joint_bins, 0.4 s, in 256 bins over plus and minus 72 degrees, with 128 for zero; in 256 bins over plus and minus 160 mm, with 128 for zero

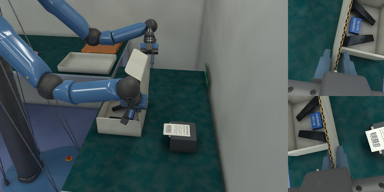R joints 12 36 71 40 -108 -87, 632 -194 200, 3 62 -79, 100 -5 0, 7. L joints 12 36 71 40 -108 -87, 633 189 200, 3 -62 -79, -100 -4 0, 24. Torso joints 731. Base. Camera 763 -1019 802, -11 83 -55, 99 13 0

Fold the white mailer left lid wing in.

128 107 162 126 140 157 13 128 107 162 125 140 158 39 128 128 128 128
